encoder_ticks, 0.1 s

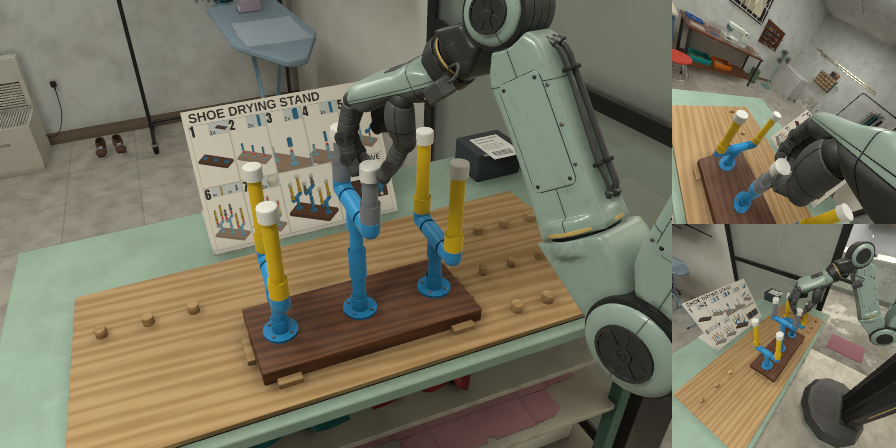R joints -4 2 143 14 -101 -11, 490 97 343, 13 6 -99, 91 39 14, 17, tips 20 40 148, 31 78 150, 9 74 148, -14 52 67. Torso joints 825. Base. Camera -79 436 695, 75 -37 -55, -47 -88 -6
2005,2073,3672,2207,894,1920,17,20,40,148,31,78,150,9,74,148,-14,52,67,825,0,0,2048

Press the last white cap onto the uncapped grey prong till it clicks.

2002,2089,3673,2203,871,1926,2,24,76,132,28,57,143,7,59,141,-14,52,68,824,0,0,2048
